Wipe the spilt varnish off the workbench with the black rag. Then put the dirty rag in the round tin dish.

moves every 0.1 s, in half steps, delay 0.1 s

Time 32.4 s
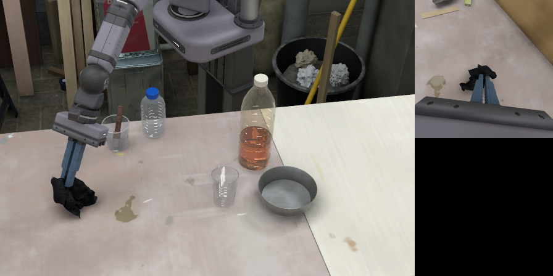C543 R423818554474585454408493539006e469723649

R546424514503486497500
R555468506503488497500
R559520497503490497500
R557554490502492499500
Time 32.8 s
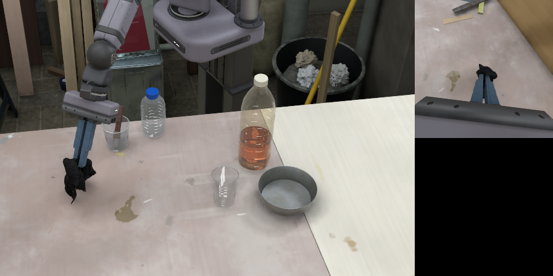C543 R434811556480586453405494530006e473716653

R554562487
R553562489501496498500
R553560489501494498500
R553562491501494498500
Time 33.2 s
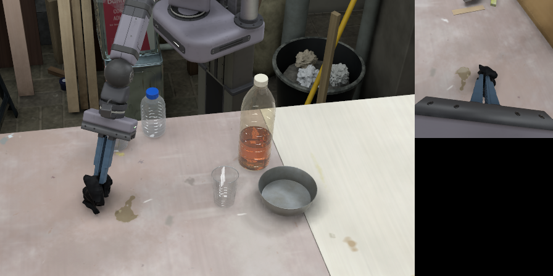C543 R446824554482587453404494526006e477720648

R551562490
R549558489500496500500
R545550488500494500500
R527534466
